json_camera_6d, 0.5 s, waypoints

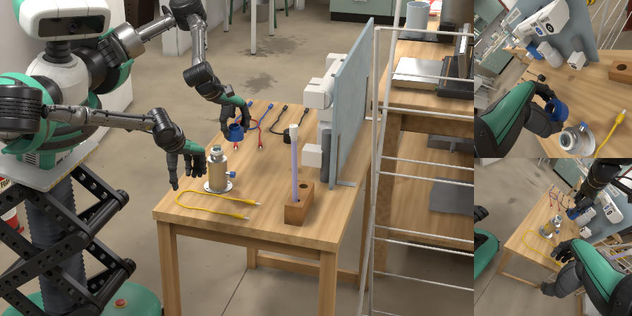R -136 52 1724, 2 89 46, 44 -42 80, 59, tips 15 10 124, 21 84 125, 4 84 125, -12 85 122, -27 84 111. L -7 -77 1934, 4 89 46, -75 33 -58, 42, tips 15 -19 124, 24 -76 125, 6 -75 125, -10 -42 56, -22 -42 51. Base. Camera 1760, -2 -89 -46
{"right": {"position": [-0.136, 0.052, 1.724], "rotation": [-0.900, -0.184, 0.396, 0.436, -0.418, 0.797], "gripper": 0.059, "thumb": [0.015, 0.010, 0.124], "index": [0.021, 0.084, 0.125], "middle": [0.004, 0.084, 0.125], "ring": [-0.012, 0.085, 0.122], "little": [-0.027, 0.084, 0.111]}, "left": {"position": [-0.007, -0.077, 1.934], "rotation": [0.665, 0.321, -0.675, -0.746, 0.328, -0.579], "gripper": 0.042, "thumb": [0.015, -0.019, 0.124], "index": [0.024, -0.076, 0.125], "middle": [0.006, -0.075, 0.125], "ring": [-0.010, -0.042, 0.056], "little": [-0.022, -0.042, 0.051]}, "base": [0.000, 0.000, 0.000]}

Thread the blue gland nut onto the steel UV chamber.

{"right": {"position": [-0.136, 0.051, 1.724], "rotation": [-0.900, -0.184, 0.396, 0.436, -0.418, 0.797], "gripper": 0.059, "thumb": [0.015, 0.010, 0.124], "index": [0.021, 0.084, 0.125], "middle": [0.004, 0.084, 0.125], "ring": [-0.012, 0.086, 0.122], "little": [-0.028, 0.088, 0.110]}, "left": {"position": [-0.058, -0.061, 1.923], "rotation": [0.652, 0.333, -0.681, -0.757, 0.318, -0.570], "gripper": 0.027, "thumb": [0.016, -0.046, 0.117], "index": [0.023, -0.062, 0.122], "middle": [0.006, -0.062, 0.121], "ring": [-0.011, -0.043, 0.056], "little": [-0.021, -0.042, 0.051]}, "base": [0.000, 0.000, 0.000]}
